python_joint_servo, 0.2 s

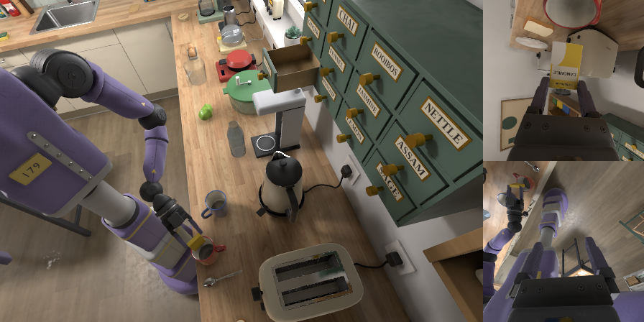R joints 104 53 -67 118 -65 115 -109, 265 -164 573, 0 0 -100, 0 -100 0, 68. L joints 10 31 -65 95 -39 -44 -97, 329 61 201, 82 -19 -53, 23 97 0, 45. Torso joints 727. Camera 609 22 886, -36 41 -84, 84 54 -10
right.servo_j([1.808, 0.933, -1.166, 2.051, -1.138, 2.013, -1.896])
right.gripper.move(0.068)
left.servo_j([0.173, 0.545, -1.138, 1.666, -0.688, -0.769, -1.693])
left.gripper.move(0.045)
torso.move(0.727)

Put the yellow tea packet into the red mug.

left.servo_j([0.159, 0.496, -1.131, 1.549, -0.776, -0.710, -1.618])
left.gripper.move(0.043)
